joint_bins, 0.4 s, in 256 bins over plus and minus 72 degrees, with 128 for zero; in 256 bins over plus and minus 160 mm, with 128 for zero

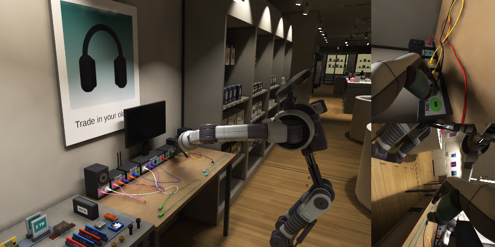R joints 98 104 -101 129 149 -47 -151, 418 -342 138, 61 44 -66, -50 86 12, 16, tips 21 33 153, 23 84 155, 9 54 92. L joints 108 22 -116 63 25 4 17, 1003 2 59, 76 -4 -65, -8 98 -16, 5, tips 18 -38 153, 26 -72 154, 9 -56 79. Torso joints 487. Base. Camera -138 1760 835, 49 -84 -24, -86 -50 1

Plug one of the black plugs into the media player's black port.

128 128 128 128 128 128 128 35 128 128 128 128 128 128 128 128 128 128 126 127 125 128 130 129 0 122 158 139 125 103 139 128 128 128 128 128 128 128
